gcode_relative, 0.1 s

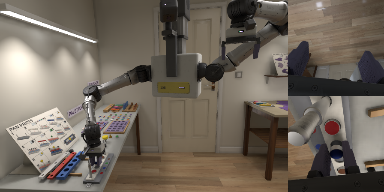R 499 -308 832, 0 0 -100, 35 -94 0, 25. L 342 336 1347, 0 0 -100, 0 -100 0, 94. Base. Camera 1069 288 1333, -88 -44 -19, -44 90 -5

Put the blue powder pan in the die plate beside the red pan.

T1 G91 G1 X0.3 Y0.2 Z-4.1 A0.0 B0.0 C0.0 S22.0
